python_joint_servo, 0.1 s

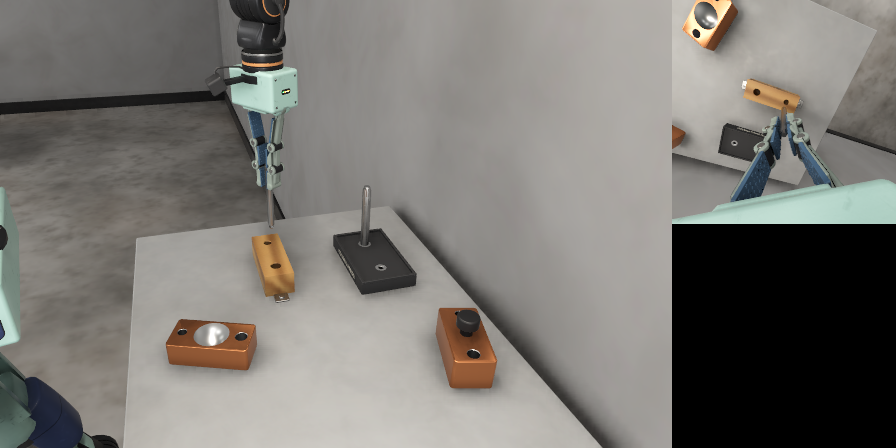R joints -11 27 6 106 -4 47 -4, 484 129 175, 0 0 -100, -39 92 0, 11. Torso joints 410. Base. Camera 187 -650 528, 43 77 -47, 88 -48 1
arm.servo_j([-0.189, 0.472, 0.107, 1.858, -0.063, 0.813, -0.070])
arm.gripper.move(0.011)
torso.move(0.410)
base.move(0.000, 0.000, 0.000)

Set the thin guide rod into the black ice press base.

arm.servo_j([-0.091, 0.488, 0.180, 1.801, -0.107, 0.862, -0.407])
arm.gripper.move(0.000)
